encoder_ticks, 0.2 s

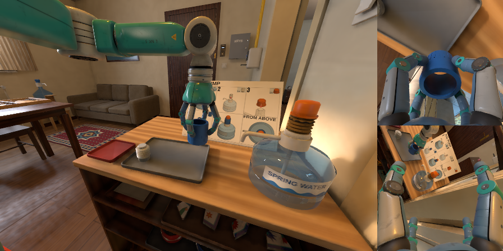R joints 20 107 52 139 -53 60 -61, 252 -195 523, 63 60 -50, 73 -68 10, 126, tips 0 -73 123, 72 0 123, 0 72 123, -72 0 123. L joints 73 58 -68 109 -93 88 73, 437 222 150, -1 1 -100, 99 13 -1, 53, tips 0 33 123, 33 0 123, 0 -33 123, -33 0 123. Torso joints 402. Head 35 22. Camera 153 54 291, 76 54 -37, 58 -82 0
2276,3268,2643,3629,1440,2733,1357,126,0,-73,123,72,0,123,0,72,123,-72,0,123,2880,2706,1277,3291,987,3055,2882,53,0,33,123,33,0,123,0,-33,123,-33,0,123,402,2450,2296

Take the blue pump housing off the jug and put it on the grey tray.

2277,3271,2644,3626,1443,2735,1355,126,0,-73,123,72,0,123,0,72,123,-72,0,123,2812,2724,1259,3304,927,3003,2686,38,0,20,119,14,0,117,0,-14,117,-14,0,117,400,2449,2296
